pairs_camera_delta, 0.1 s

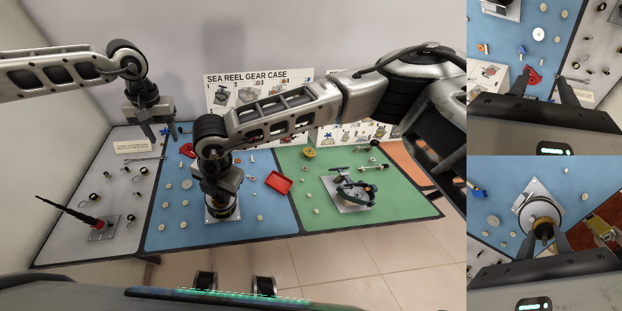R -36 103 420, 0 64 77, 89 34 -29, 37. L -208 -53 466, 0 64 77, -99 9 -7, 55. Base. Head 4 50. Camera 1305, 0 -64 -77

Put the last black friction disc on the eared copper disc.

R: position x=+0 y=+3 z=+4 grip=-10 | L: position x=+0 y=+0 z=+0 | base forward=+0 left=+0 turn_left=+0.0
